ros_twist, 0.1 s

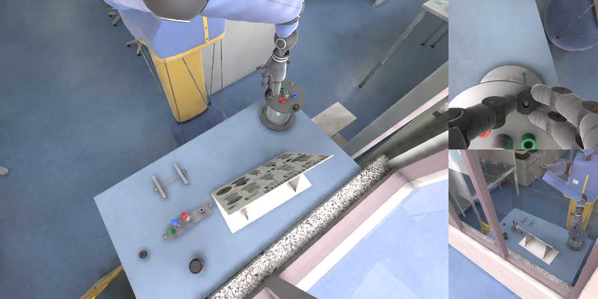R 546 156 193, -1 1 -100, -93 37 1, 14, tips 0 -18 176, 15 18 178, -15 18 178. Base. Camera 962 -373 922, -35 24 -90, 55 83 0

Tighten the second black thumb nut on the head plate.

twist: {linear: {x: 0.002, y: -0.007, z: 0.001}, angular: {x: -0.03, y: -0.09, z: -1.81}}
gripper: {position: 0.000}
thumb: {thumb_x: 0.000, thumb_y: 0.000, thumb_z: 0.000}
index: {index_x: 0.000, index_y: 0.000, index_z: 0.000}
middle: {middle_x: 0.000, middle_y: 0.000, middle_z: 0.000}
cmd_vel: {linear: {x: 0.000, y: 0.000}, angular: {z: 0.00}}
